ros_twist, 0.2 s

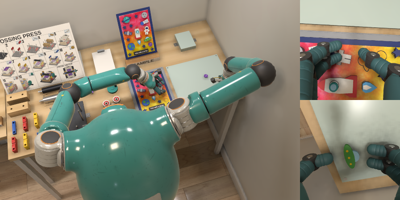R 288 -567 3, 1 0 -100, 99 -16 1, 49, tips 0 -33 130, 12 32 131, -12 33 131. L 390 -264 37, 1 -59 -81, -100 -1 -1, 26, tips 0 22 145, 12 -21 146, -12 -21 147. Base. Camera -483 -23 1381, 52 -10 -85, -26 -96 -4

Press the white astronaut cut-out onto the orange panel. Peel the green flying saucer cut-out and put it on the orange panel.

right_twist: {linear: {x: 0.001, y: -0.003, z: -0.025}, angular: {x: 0.00, y: 0.00, z: 0.00}}
right_gripper: {position: 0.049}
right_thumb: {thumb_x: 0.000, thumb_y: 0.000, thumb_z: 0.000}
right_index: {index_x: 0.000, index_y: 0.000, index_z: 0.000}
right_middle: {middle_x: 0.000, middle_y: 0.000, middle_z: 0.000}
left_twist: {linear: {x: -0.001, y: 0.000, z: -0.022}, angular: {x: 0.00, y: 0.00, z: 0.00}}
left_gripper: {position: 0.026}
left_thumb: {thumb_x: 0.000, thumb_y: 0.000, thumb_z: 0.000}
left_index: {index_x: 0.000, index_y: 0.000, index_z: 0.000}
left_middle: {middle_x: 0.000, middle_y: 0.000, middle_z: 0.000}
cmd_vel: {linear: {x: 0.000, y: 0.000}, angular: {z: 0.00}}
